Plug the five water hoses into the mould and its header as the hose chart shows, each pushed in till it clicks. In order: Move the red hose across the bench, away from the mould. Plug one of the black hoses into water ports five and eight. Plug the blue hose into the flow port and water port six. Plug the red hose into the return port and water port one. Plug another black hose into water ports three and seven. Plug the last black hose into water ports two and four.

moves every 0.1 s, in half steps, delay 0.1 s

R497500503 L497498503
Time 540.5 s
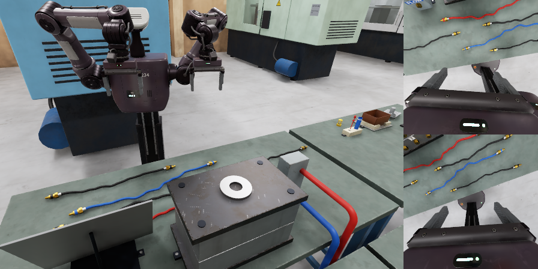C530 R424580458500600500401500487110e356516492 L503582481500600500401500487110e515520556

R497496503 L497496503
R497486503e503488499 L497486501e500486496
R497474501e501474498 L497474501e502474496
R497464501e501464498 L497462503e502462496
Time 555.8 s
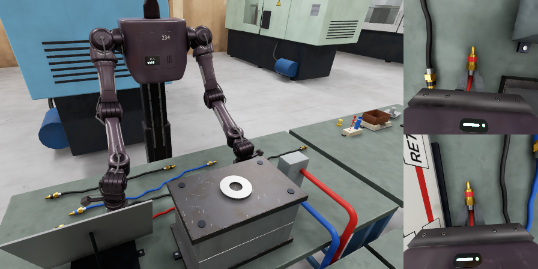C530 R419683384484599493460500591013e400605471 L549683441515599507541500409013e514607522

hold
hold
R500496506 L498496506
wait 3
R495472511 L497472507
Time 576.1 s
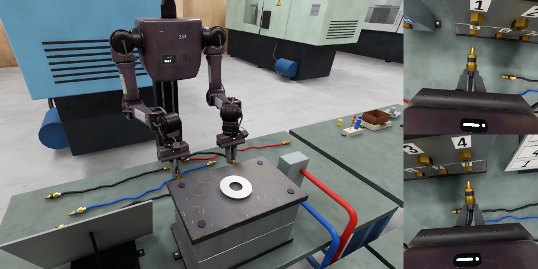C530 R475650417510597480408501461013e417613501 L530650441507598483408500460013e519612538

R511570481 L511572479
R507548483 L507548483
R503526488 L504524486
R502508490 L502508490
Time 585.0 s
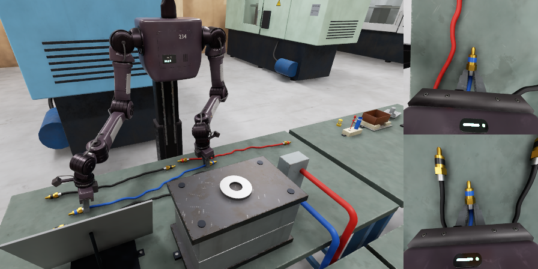C530 R383682407485598492450500587013e403613500 L506683478516598509551500414013e523614559

R509440504500498500500 L504440500499504502500
R514414504500494500500 L506416501500506500500
R521402507500490500500 L512404498501510498500
R542404509500482500500 L519406491501520498500
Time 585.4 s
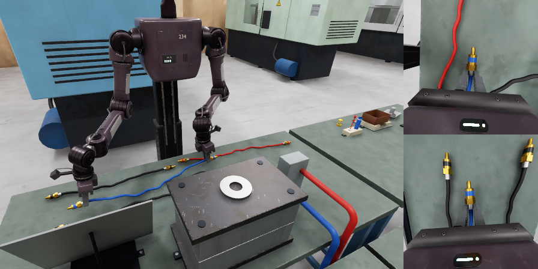C530 R385669407485598491447500585013e400613503 L507669478515598508547500412013e527614559

R562420512500476500500 L528420486500528500500e503500488
R573444512500470500500 L532444481502534501500e495502491
R577466513500468500500 L532466481500536500500e495500491
R579476514500468500500 L534476482500538500500e496500494
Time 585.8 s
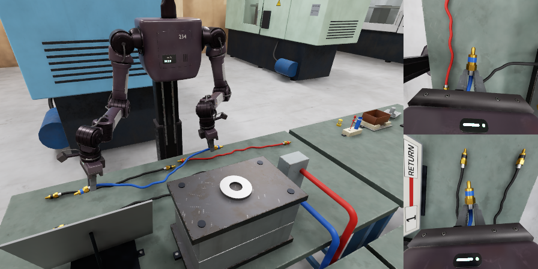C530 R399654409487598488432500573013e398613505 L513653474517598505526500404013e528613558

R579476514498468499500 L534478482500538500500e494500493
R577476513496468500500 L532478481500536500500e495502491
R577476513496468500500 L532476481498536499500e493502491
R577476513496468500500 L532476481498538499500
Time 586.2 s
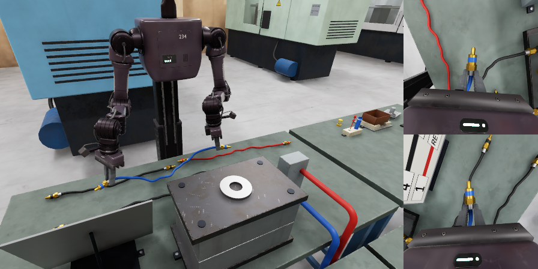C530 R414649411490598484418500557013e399613507 L519649470518598501502500400013e527614557

R578476512493468501500 L532478481500538500500
R577478513495470502500 L532480481501536498500
R577480513496470500500 L532480481499536497500
R577484513498468499500 L532486481498536499500
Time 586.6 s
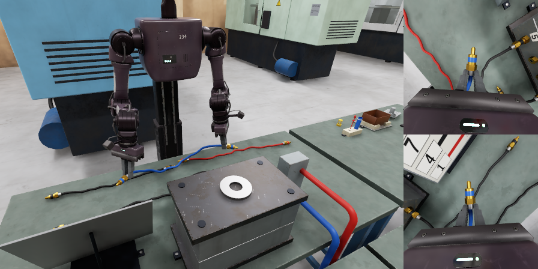C530 R433644414493597477405501533013e399614506 L527644465518598495470500405013e524614555

R577490513498468499500 L532492481500536500500
R577496513498468499500 L532496481500538500500
R579500514498468499500 L532500481500538500500
R579502514498468499500 L529502482498536499500
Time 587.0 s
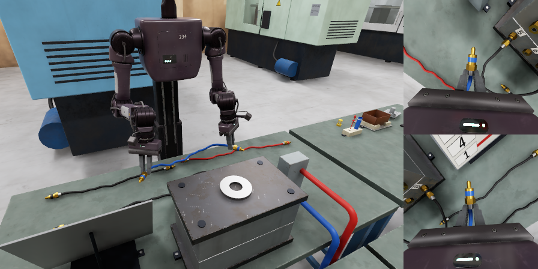C530 R450643417499597475400501508013e404614504 L534643460515598490444500417013e521614552

R576502515499468497500 L529502482498536499500
R576502515499468497500 L532502481499536497500
R578502516500468496500 L532502481497536497500
R576502515499468497500 L530502480495536496500
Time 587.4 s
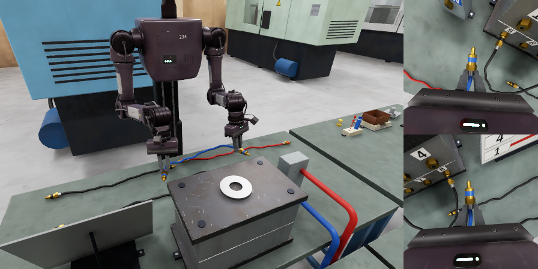C530 R467644419506597475401502484013e411614503 L541644455513598485423500436013e519614548

R574502515498470499500 L529502482495536496500
R564502514500474500500 L524500484497530497500
R547500512500480500500 L518500488499524497500
R524500506 L509498495
